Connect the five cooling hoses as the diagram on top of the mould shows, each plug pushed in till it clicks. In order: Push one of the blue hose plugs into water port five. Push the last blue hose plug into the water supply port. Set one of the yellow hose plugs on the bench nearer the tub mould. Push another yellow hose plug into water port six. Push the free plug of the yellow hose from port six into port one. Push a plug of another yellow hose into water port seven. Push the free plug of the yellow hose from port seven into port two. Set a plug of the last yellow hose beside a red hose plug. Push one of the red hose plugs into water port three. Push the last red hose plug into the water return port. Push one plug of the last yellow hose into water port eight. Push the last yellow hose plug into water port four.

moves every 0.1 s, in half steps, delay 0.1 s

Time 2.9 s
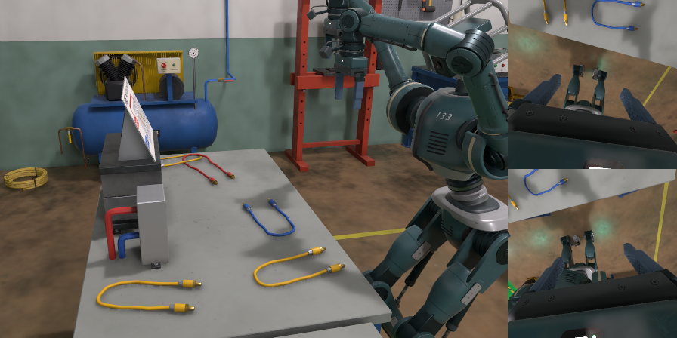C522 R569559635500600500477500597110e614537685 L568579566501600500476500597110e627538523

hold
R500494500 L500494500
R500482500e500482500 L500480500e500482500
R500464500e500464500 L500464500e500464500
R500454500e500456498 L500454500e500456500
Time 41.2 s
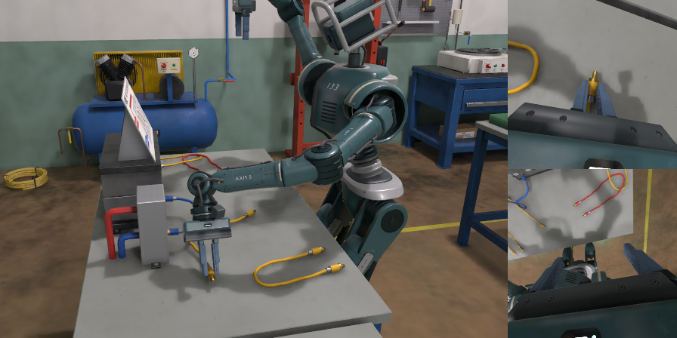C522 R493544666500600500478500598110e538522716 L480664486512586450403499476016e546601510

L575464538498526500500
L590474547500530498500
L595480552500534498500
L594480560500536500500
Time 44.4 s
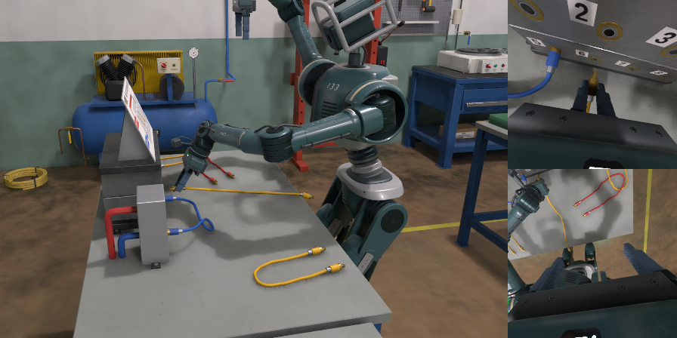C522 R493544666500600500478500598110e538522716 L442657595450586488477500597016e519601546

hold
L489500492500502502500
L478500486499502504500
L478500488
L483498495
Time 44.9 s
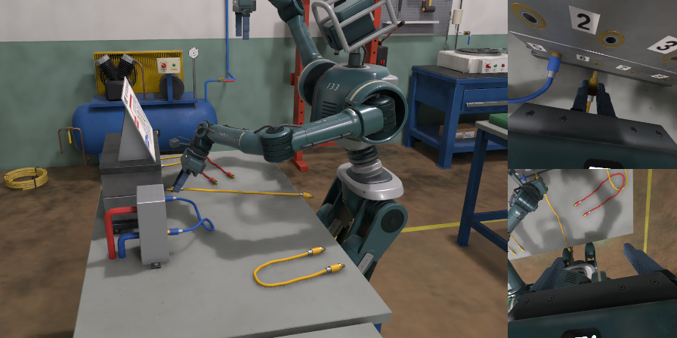C522 R493544666500600500478500598110e538522716 L440658593449585489478500598016e520601546

L482498497
L481498495
L477496492
L475496490
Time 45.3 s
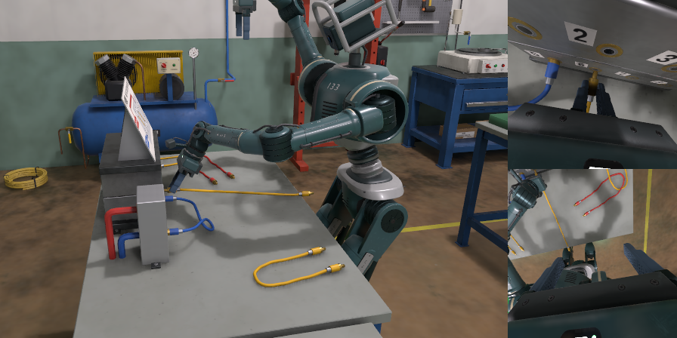C522 R493544666500600500478500598110e538522716 L438658593450586489478500598016e519602548

L469494489
L463496488
L456496485
L452494484
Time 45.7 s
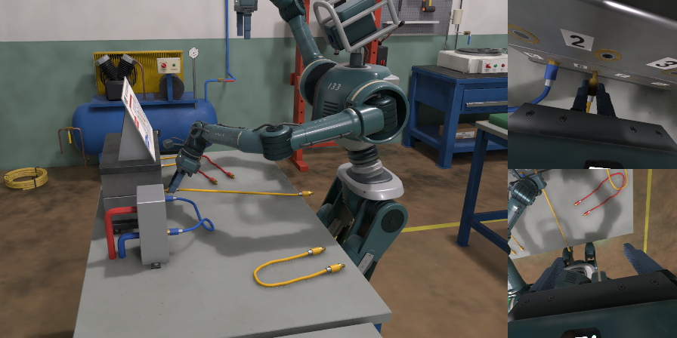C522 R494544666500600500478500598110e538522716 L437658593453587489478500598016e519602550

L452494484
L454494484
hold
L474496488
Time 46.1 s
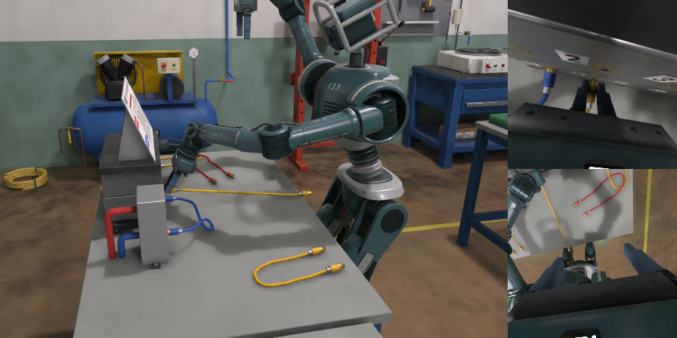C522 R494544666500600500478500598110e538522716 L434658592453587490478500598017e518601552

L487496492
L497496493e503492484
L507496497
L508496499
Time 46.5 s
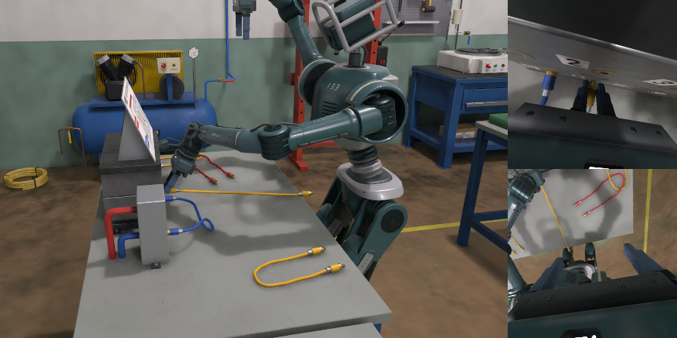C522 R493544666500600500478500598110e538522716 L434658592450586489478500598016e518601550

L504498499
L500500498
hold
hold
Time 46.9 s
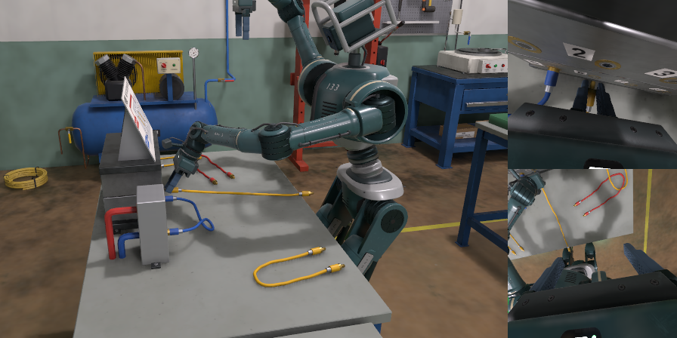C522 R493544666500600500478500598110e538522716 L435657592449585489478500598016e518601549

hold
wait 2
L500500500
L508500501
L518500503
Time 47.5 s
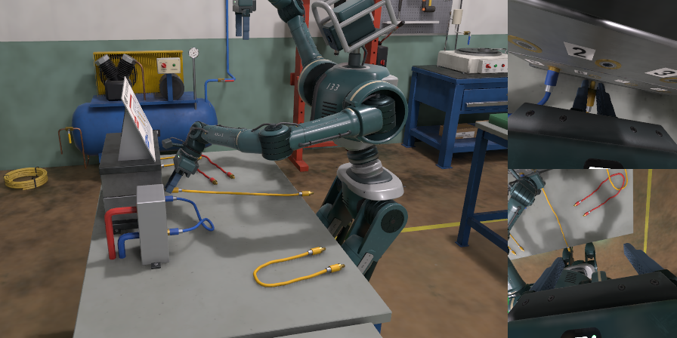C522 R493544666500600500478500598110e538522716 L435657592449585489478500598016e519601548

L519500505
L519500505
L519500505
L519500505
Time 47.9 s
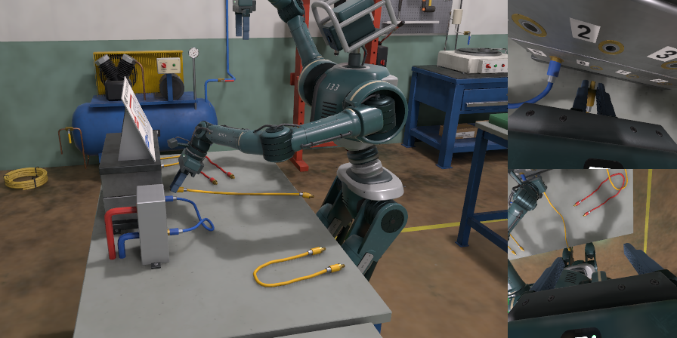C522 R493544666500600500478500598110e538522716 L440657593449585489478500598016e519601546

L512500502
hold
hold
hold
L514482502
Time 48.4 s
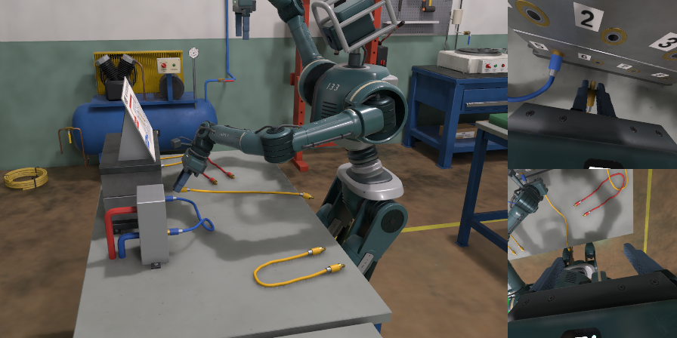C522 R493544666500600500478500598110e538522716 L442657593449585489478500598016e520601545

L528464502500498500500
L538446500500496498500
L549434500501496496500e506466473
L553420496500494498500e507454471
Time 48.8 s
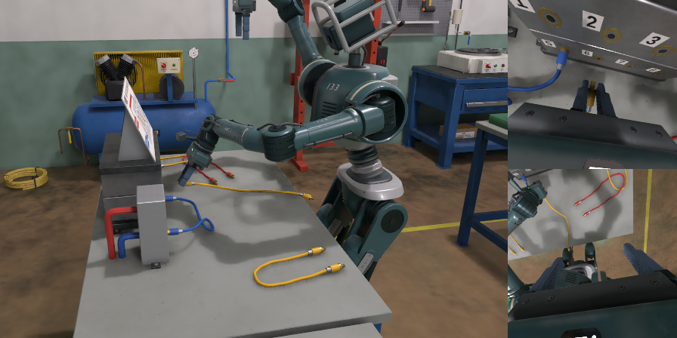C522 R493544666500600500478500598110e538522716 L447651594449585488477500597016e521598541

L556412493500492498500
L556406489500492498500
L554404482500490498500
L549406469500488500500
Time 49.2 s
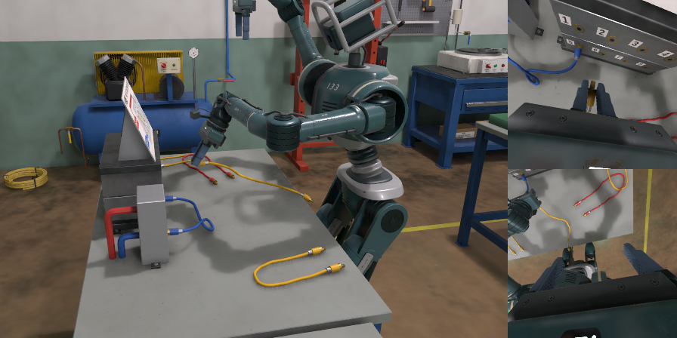C522 R493545666500600500478500598110e538522716 L459632592451586486472499596016e523589535

L547410459500486500500e519452471
L543416444500484498500e526452464
L541420434500482498500e533458457
L538424425500482500500e544440454
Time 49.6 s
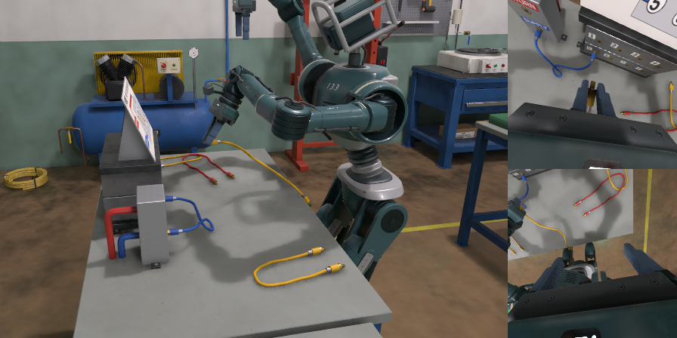C522 R493545666500600500478500598110e538522716 L469612584452586481462499593016e527579528

L537428421498480500500e554424454
L530438412500478498500e556444456
L520452404500476498500e556466456
L507470394500476498500e555474460
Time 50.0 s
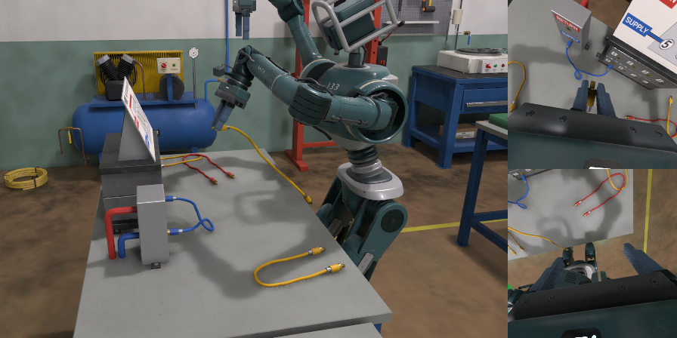C522 R493544666500600500478500598110e538522716 L477597567456586474449499586016e538567518

L499482391503476496500e550486464
L495488390502476498500
L495494390500474498500
L497514392500476498500
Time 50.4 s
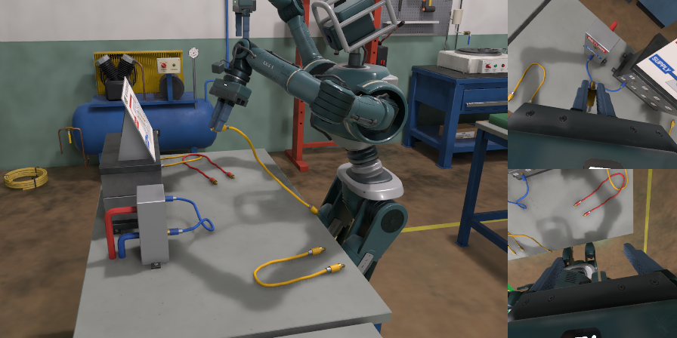C522 R493544666500600500478500598110e538522716 L477592543462587468434499576016e549564509

L500536401502478498500
L502560413502480498500
L504576426502482498500e526534478
L505586432502482498500e530532478
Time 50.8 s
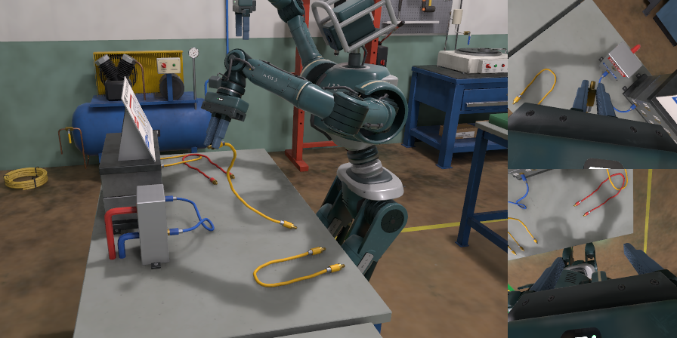C522 R493544666500600500478500598110e538522716 L477599521470588464422500563016e556570503

L507586432502484498500e523532483
L507588434504484499500e521538485
L506588436504484499500e516538488
L505592442502486498500
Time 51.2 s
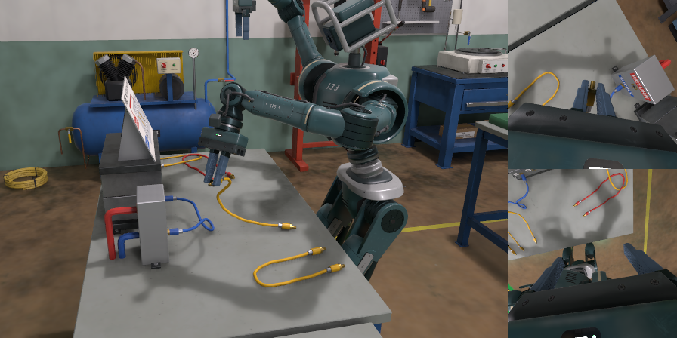C522 R493544666500600500478500598110e538522716 L479618506476589462415500553016e561578499

L506596450500488500500
L507598459500488500500
L506600464500490500500
L505592470500492500500
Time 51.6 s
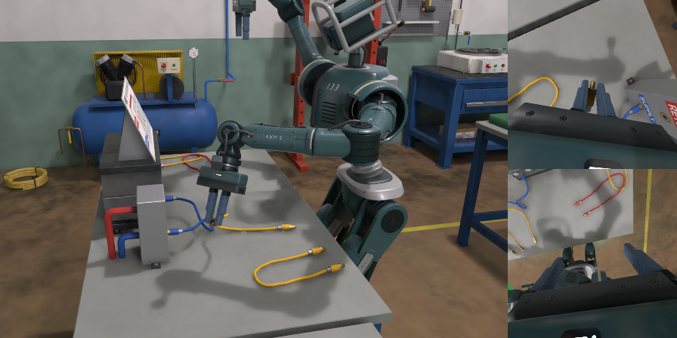C522 R493544666500600500478500598110e538522716 L480639495481590461410500544016e563586498

L504580476500492500500
L503564482e495518503
L502546486500496500500e493510503
L501524492
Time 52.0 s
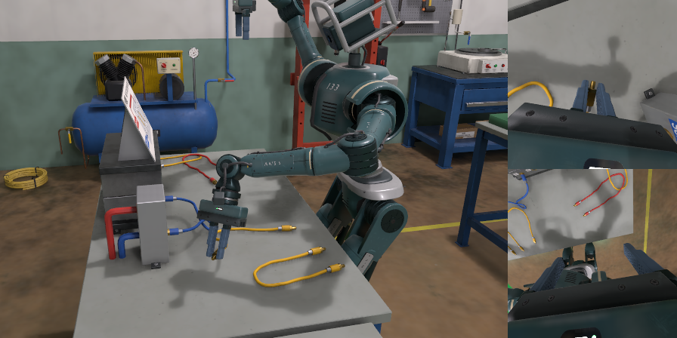C522 R493544666500600500478500598110e538522716 L481657490483590460408500539016e563592498

hold
hold
hold
L500520500
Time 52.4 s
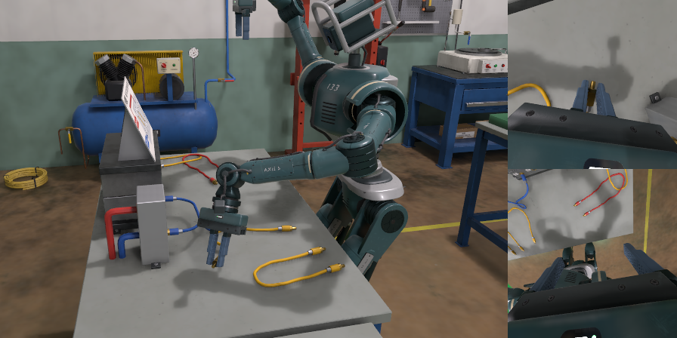C522 R493544666500600500478500598110e538522716 L481661489484590459407500538016e562592499

L500538500
L500542500
L500532502502500500520
L500516500
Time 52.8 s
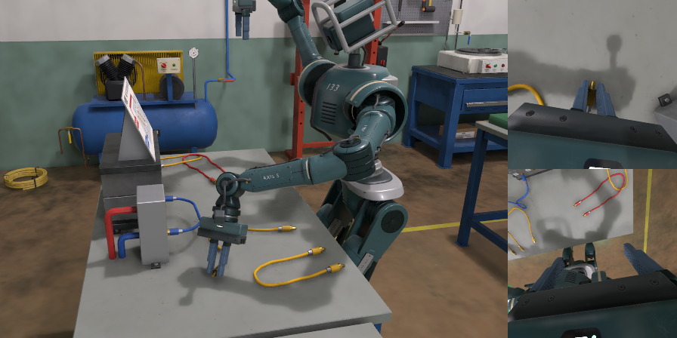C522 R493544666500600500478500598110e538522716 L481668489484590460407500538018e561595499

L500504500
hold
hold
hold
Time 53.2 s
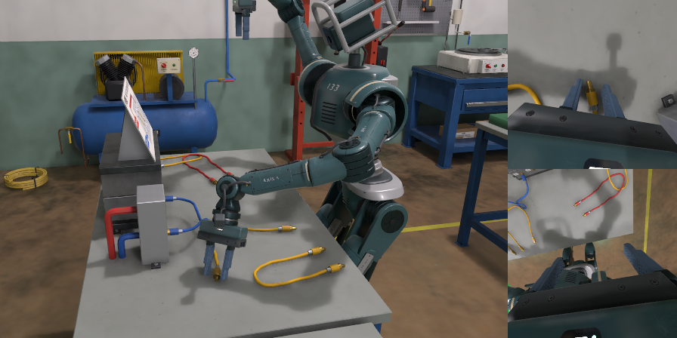C522 R493544666500600500478500598110e538522716 L481669489484590460407500538036e561596500

L502498502
L505490509496500501500
L507482517493500503500
L510474524493500503500
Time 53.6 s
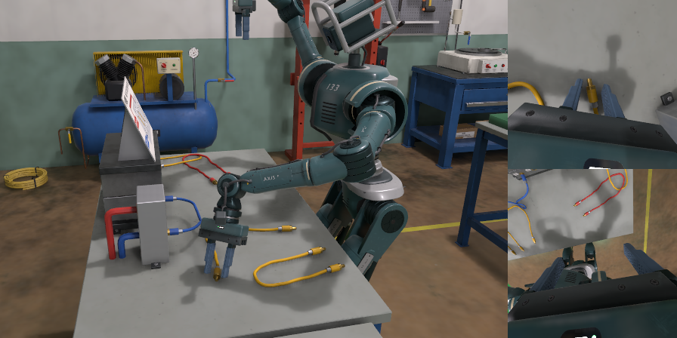C522 R493544666500600500478500598110e538522716 L482667490483589458407500538036e561595499

L512470526493500503500
L510472524493500503500
L507480517494500501500
L505490509
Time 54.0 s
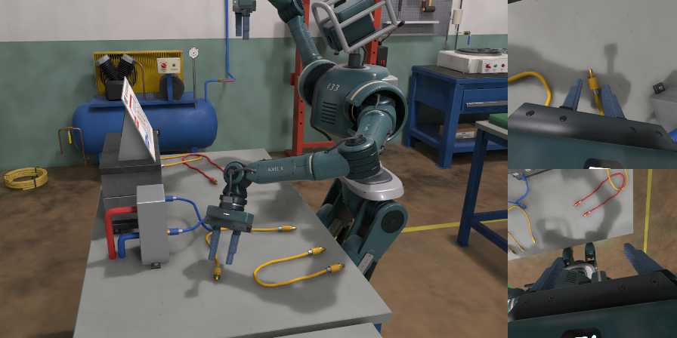C522 R493544666500600500478500598110e538522716 L484662495481587454407499538036e564594498

hold
L500500500
hold
L500500500500498500500
L498500500500492500500
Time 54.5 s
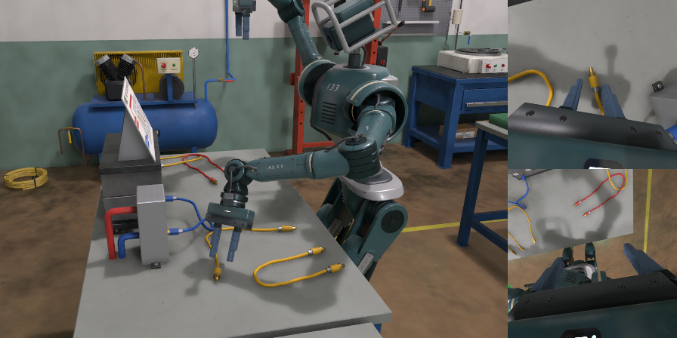C522 R493544666500600500478500598110e538522716 L485661496481586453407500538036e564593498

L496498501502486500500
L496496501502478500500e478492509
L494494501500472500500
L492494499500470500500
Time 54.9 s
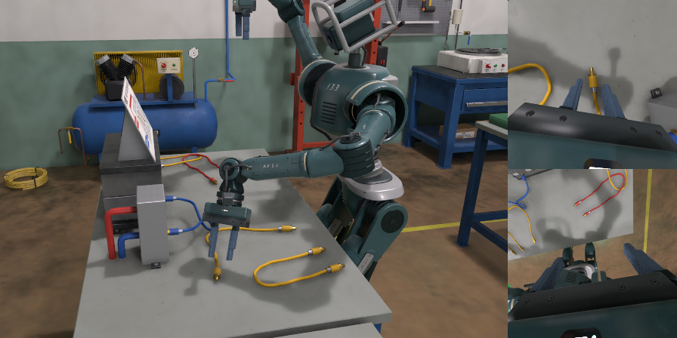C522 R493544666500600500478500598110e538522716 L484660496487587452403500525036e561593499

L492498499502470500500
L493508493502470500500
L496520487500472500500
L497534483500484500500
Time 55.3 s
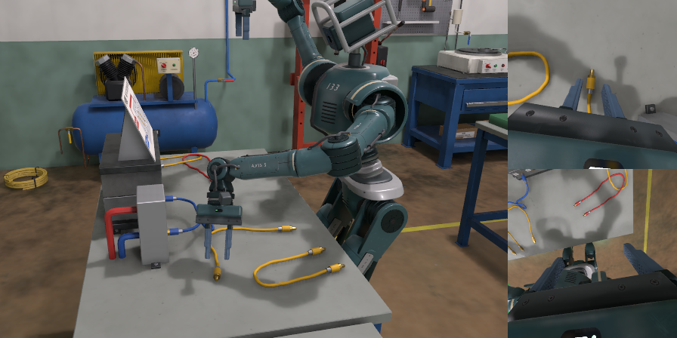C522 R493544666500600500478500598110e538522716 L482661495498587451400499503036e554594503

L498542486
L500538490500500500500
L500528498
L500514500
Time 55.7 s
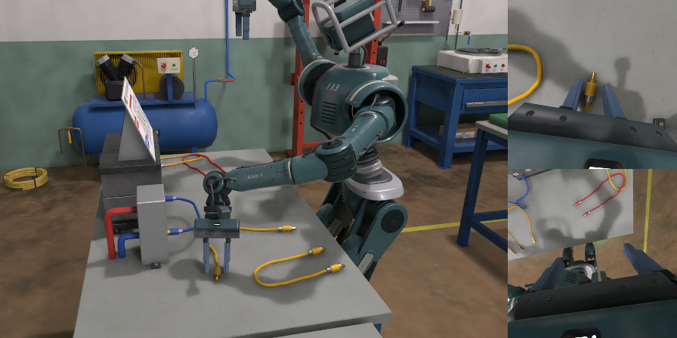C522 R493544666500600500478500598110e538522716 L482669492501587451400500498036e552598505

hold
hold
L500500500500500500472
hold
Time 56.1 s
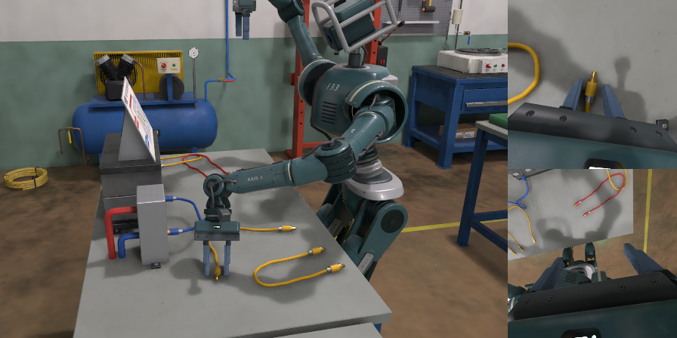C522 R493544666500600500478500598110e538522716 L482670492500587451400499498035e552598505

hold
hold
hold
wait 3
L500478502
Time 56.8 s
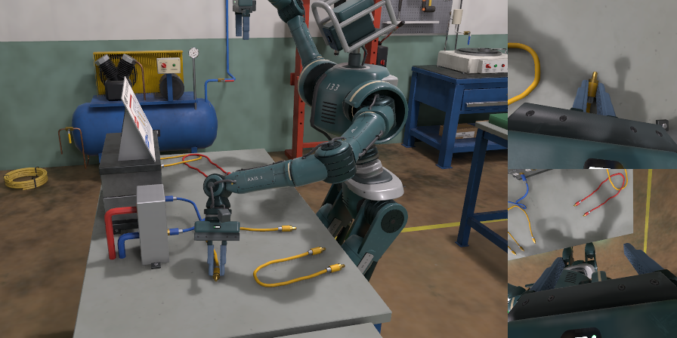C522 R493544666500600500478500598110e538522716 L482670492501587451400499498016e552598505

L497452504500504500500
L492430513500510500500
L487420528500518500500e505464493
L480412547500530500500e503458494
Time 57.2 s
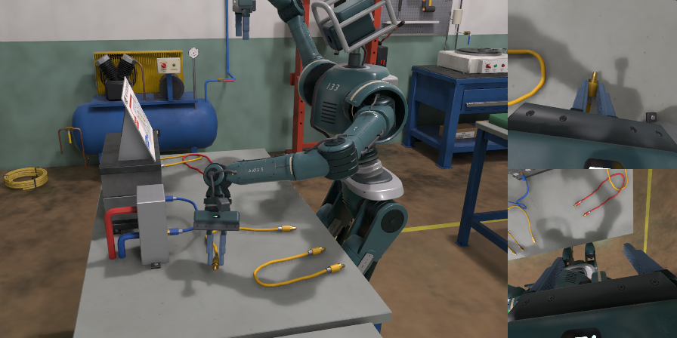C522 R493544666500600500478500598110e538522716 L481661494499587451400499502016e553595504

L475412569500538500500e496462499
L469436590500542498500e482476509
L466460608500544498500e467484519
L465478618500542500500e461490526
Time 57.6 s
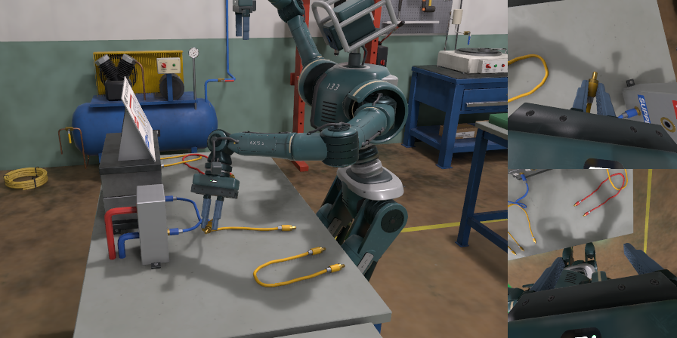C522 R493544666500600500478500598110e538522716 L476644508486587453404500528016e552588504

L464484620500540500500e455494529
L464488622500542500500e454496535
L464490620500542500500e453496539
L464496620500540502500e453498543
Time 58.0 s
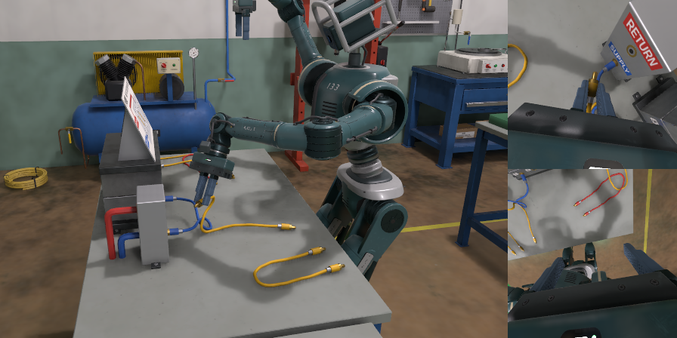C522 R493545666500600500478500598110e538522716 L468640534472587460418500557016e542586510

L464504620500540500500e452502549
L464516620500542500500e453508553
L462522620500542500500e454512557
L462522620500542500500e456512562
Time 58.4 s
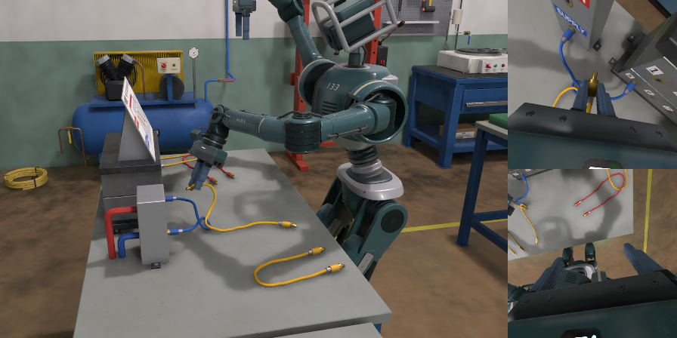C522 R493545666500600500478500598110e538522716 L460640560461587470439500579016e531586521

L462522620502540500500e459510564
L465526616502540500500
L467532606500538500500
L467548568500524500500
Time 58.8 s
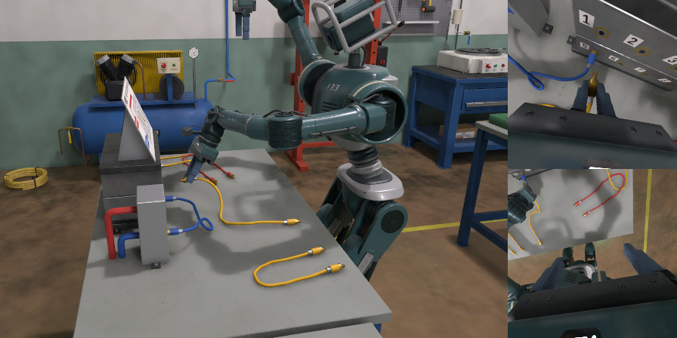C522 R493544666500600500478500598110e538522716 L452646586454587483466500594016e522589536

L465556527502510500500
L463546502502504500500
L465528492
L479512493
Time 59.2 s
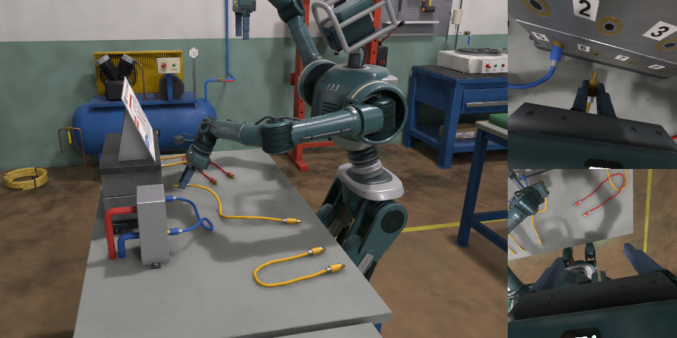C522 R493544666500600500478500598110e538522716 L444656595453587490478500598016e519596545

hold
hold
L500500498
hold
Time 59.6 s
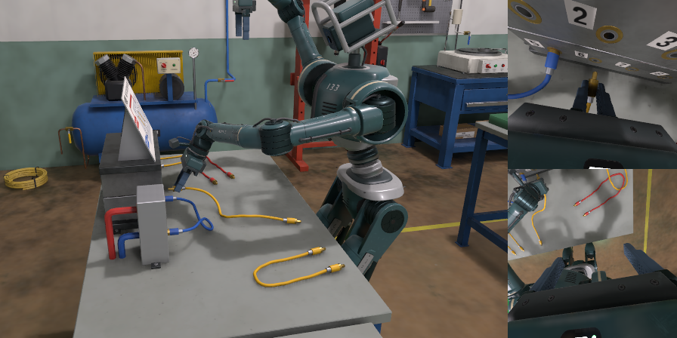C522 R493544666500600500478500598110e538522716 L442658595452587490478499598016e518597546

L495500495500500502500
L485500490499500504500
L480500489
L481498493500500502500
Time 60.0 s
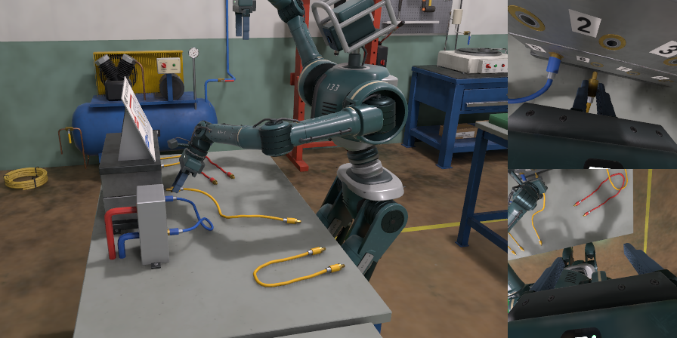C522 R493544666500600500478500598110e538522716 L440658593451587489478499597016e519597546

L484498497
L484500497e496494512
L484500497
L485500495
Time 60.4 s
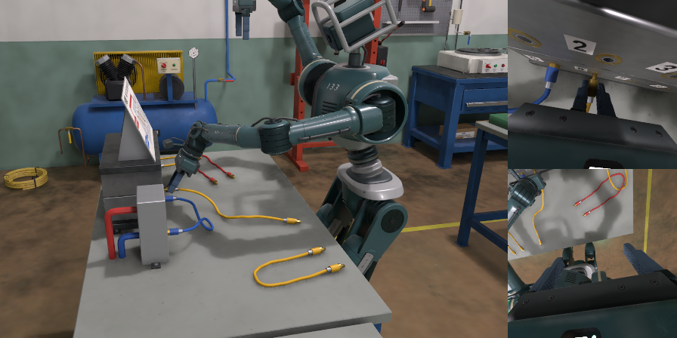C522 R493544666500600500478500598110e538522716 L436658592451586489478500598016e518597548

L481500495
L475500492
L475500492
L469500491
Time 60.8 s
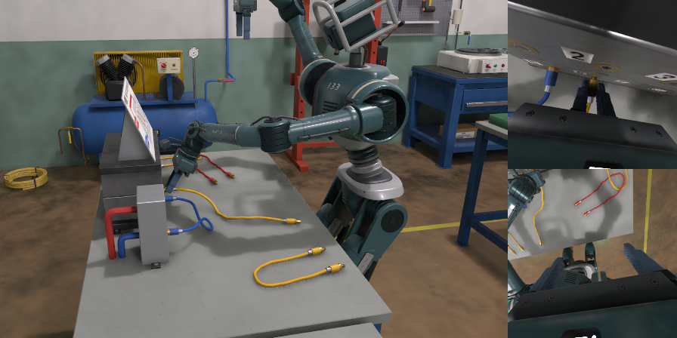C522 R494544666500600500478500598110e538522716 L435658592452587489478500597016e517597550

L465502490
L463502490
L467502491
hold
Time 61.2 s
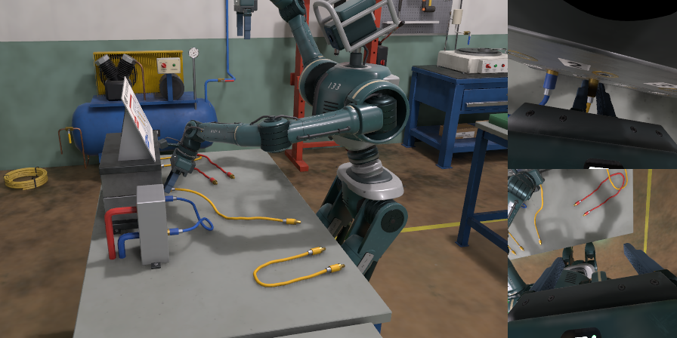C522 R494544666500600500478500598110e538522716 L434657592453588489478500597016e517597552

L475502492
L486502496
L496502497
L504502501
